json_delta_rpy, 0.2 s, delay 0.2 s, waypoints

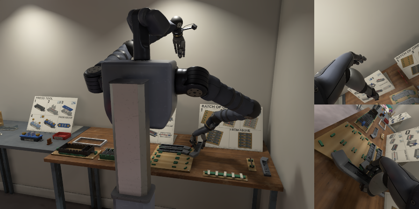R 468 -214 70, 0 0 -100, 4 100 0, 31, tips 16 24 124, 21 70 125, 4 70 125, -12 69 121, -27 68 109. L 614 -82 616, 0 0 -100, -100 0 0, 96, tips 15 12 123, 21 -106 124, 4 -106 125, -13 -107 122, -28 -104 102. Base. Camera -929 -317 705, 94 24 -25, 25 -97 -2

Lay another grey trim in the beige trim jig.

{"right": {"position": {"x": -14.8, "y": 58.1, "z": 0.0}, "rotation": {"roll": 0.1, "pitch": 0.0, "yaw": 31.1}, "grip": 0.17, "thumb": {"thumb_x": -0.5, "thumb_y": 16.0, "thumb_z": -4.2}, "index": {"index_x": -0.3, "index_y": -9.4, "index_z": -1.8}, "middle": {"middle_x": 0.1, "middle_y": -4.8, "middle_z": -1.3}, "ring": {"ring_x": 0.3, "ring_y": -2.5, "ring_z": -0.7}, "little": {"little_x": -0.6, "little_y": 0.4, "little_z": -0.1}}, "left": {"position": {"x": -0.3, "y": 0.3, "z": -0.3}}, "base": {"forward": -0.1, "left": 0.0, "turn_left": 0.0}}
